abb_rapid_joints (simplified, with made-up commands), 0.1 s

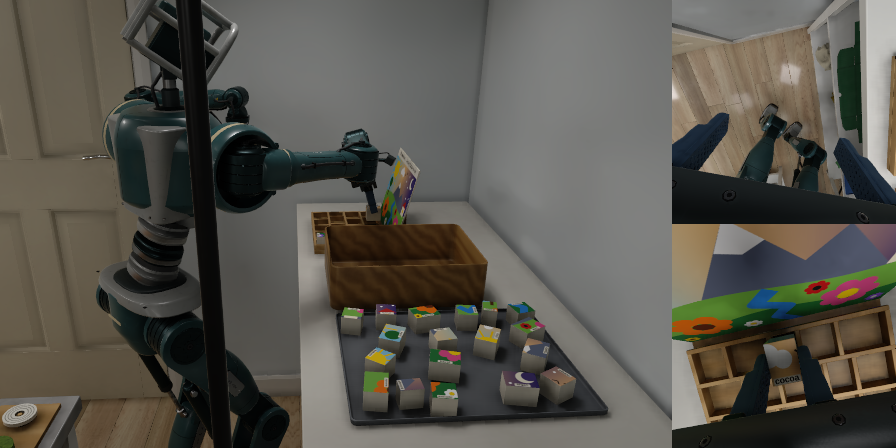R joints 84 9 -88 58 -111 87 90, 612 -81 92, 20 -17 -97, -65 -76 0, 29. L joints 102 65 -92 121 -81 95 -99, 379 263 191, 0 0 -100, 42 -91 0, 110. Torso joints 402. Base. Camera -568 -1120 630, 66 67 -35, 71 -70 1
T_ROB_R: MoveAbsJ [84.0,9.1,-87.9,57.8,-110.8,87.5,89.8], v10, fine, tool0;
T_ROB_R: g_MoveTo 29.0;
T_ROB_L: MoveAbsJ [102.0,64.7,-91.7,120.6,-80.6,95.2,-98.8], v10, fine, tool0;
T_ROB_L: g_MoveTo 110.0;
Set_torso [402.4];
Set_base [0.0,0.0,0.0];

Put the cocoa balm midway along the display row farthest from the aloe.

T_ROB_R: MoveAbsJ [82.9,8.8,-88.4,57.1,-111.4,86.2,89.8], v80, fine, tool0;
T_ROB_R: g_MoveTo 26.9;
Set_base [-0.1,0.3,0.0];
